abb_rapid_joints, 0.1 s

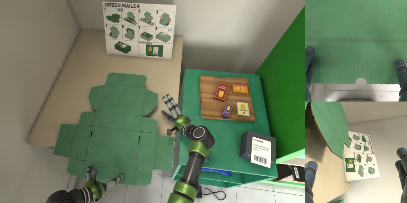R joints 18 35 50 52 -67 -74, 795 -239 102, 71 70 5, 1 -8 100, 126, tips 0 -75 146, 12 74 147, -12 74 147. L joints -29 -13 115 24 -56 94, 479 2 -1, 64 -1 -77, -7 -100 -5, 126, tips 0 75 145, 12 -74 147, -12 -74 147. Torso joints 511. Base. Camera 391 -256 859, 49 9 -87, 12 -99 -4
T_ROB_R: MoveAbsJ [18.0,34.9,50.3,51.8,-67.4,-74.3], vmax, fine, tool0;
T_ROB_R: g_MoveTo 126.1;
T_ROB_R: Set_thumb [0.0,-74.9,145.6];
T_ROB_R: Set_index [11.5,73.7,146.7];
T_ROB_R: Set_middle [-11.5,74.0,146.9];
T_ROB_L: MoveAbsJ [-29.5,-12.7,114.6,24.5,-55.8,94.2], vmax, fine, tool0;
T_ROB_L: g_MoveTo 126.1;
T_ROB_L: Set_thumb [0.0,75.2,145.4];
T_ROB_L: Set_index [11.5,-74.0,146.6];
T_ROB_L: Set_middle [-11.5,-74.0,146.8];
Set_torso [511.0];
Set_base [0.0,0.0,0.0];

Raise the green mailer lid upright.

T_ROB_R: MoveAbsJ [16.8,36.2,44.5,56.5,-62.4,-84.6], vmax, fine, tool0;
T_ROB_R: Set_index [11.5,73.6,146.8];
T_ROB_R: Set_middle [-11.5,74.1,146.8];
T_ROB_L: MoveAbsJ [-29.4,-12.7,114.6,24.5,-55.8,94.2], vmax, fine, tool0;
T_ROB_L: Set_index [11.5,-74.1,146.5];
T_ROB_L: Set_middle [-11.5,-74.0,145.8];
Set_base [0.0,0.1,0.0];
